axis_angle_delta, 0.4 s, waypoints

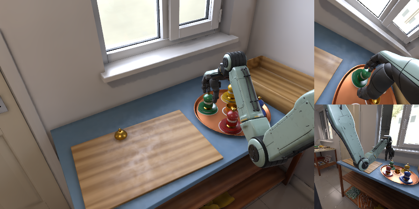R 621 -180 905, 0 -1 -100, 95 -32 0, 69, tips 20 12 149, 31 100 150, 8 100 150, -13 48 80. Base. Camera -27 502 1543, 69 -41 -60, -54 -84 -4

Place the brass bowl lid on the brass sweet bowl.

position: 3.9 14.1 -1.2; rotation: 0.03 0.01 1.00 12.0; gripper: 6.9; thumb: 0.0 0.0 0.0; index: 0.0 0.0 0.0; middle: 0.0 0.0 0.0; ring: 0.0 0.0 0.0
base: 0.0 0.0 0.0
